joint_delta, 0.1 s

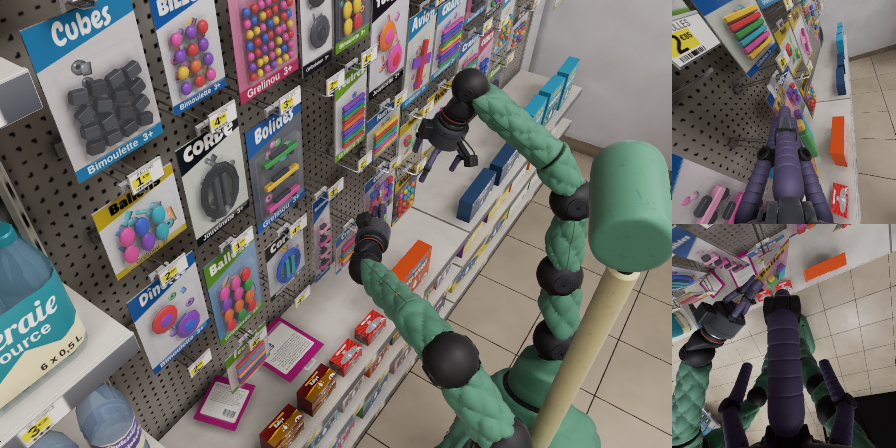R joints -25 19 -18 63 -23 108 4, 449 -203 696, 26 5 -97, 18 -98 0, 102. L joints -24 -2 40 82 -92 -35 65, 550 -154 542, 41 -90 -13, -91 -41 2, 7. Torso joints 15. Camera -15 834 1557, 42 -59 -69, -81 -58 0

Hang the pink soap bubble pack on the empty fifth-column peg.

R500500500500499500500501 L510488504474566484464493
